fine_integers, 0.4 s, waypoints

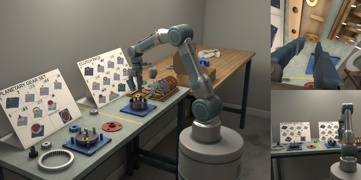R 521 -144 57, -12 5 -99, -99 5 12, 34. Base. Camera -450 1593 838, 46 -81 -36, -87 -49 -2
52065,-14405,5652,21220,-22444,-1844,3445,0,0,0

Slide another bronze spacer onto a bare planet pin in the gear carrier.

51606,-13954,5761,20996,-22087,-1743,3446,3,-24,-1
